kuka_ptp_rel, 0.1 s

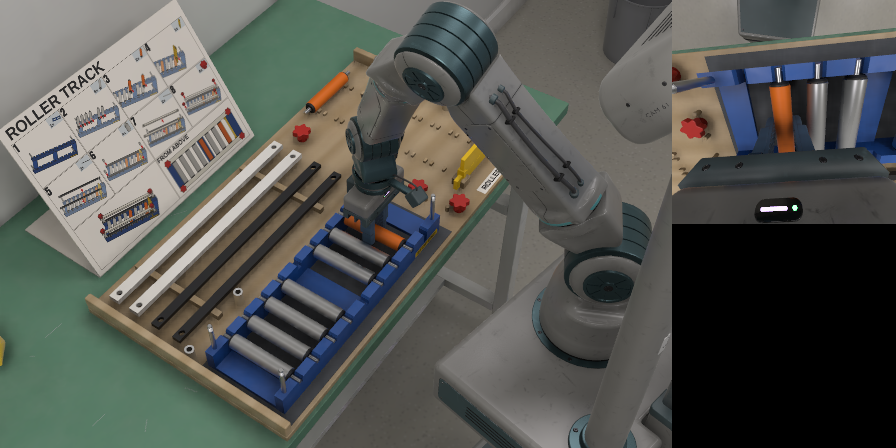R joints -37 34 -32 128 38 28 143, 445 68 868, 0 0 -100, -20 98 0, 24. Torso joints 538. Base. Camera -303 790 2088, 50 -42 -76, -68 -73 -4

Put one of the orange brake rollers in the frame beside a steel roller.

PTP_REL {A1 0.03, A2 0.06, A3 0.05, A4 -0.03, A5 0.05, A6 -0.03, A7 -0.02}
GRIP(38.9)
